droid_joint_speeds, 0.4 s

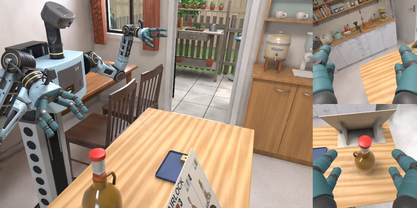R joints 8 66 49 132 69 -109 119, 395 -444 1177, 74 -18 -64, -24 -97 0, 92, tips 19 -54 131, 19 54 131, -19 54 131, -19 -54 131. L joints 19 52 44 125 -95 76 -109, 447 376 1278, 92 -37 -7, -38 -87 -32, 112, tips 19 66 131, 19 -66 131, -19 -66 131, -19 66 131. Torso joints 657. Base. Camera 780 -949 1517, -22 87 -43, 97 26 3

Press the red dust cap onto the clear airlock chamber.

done
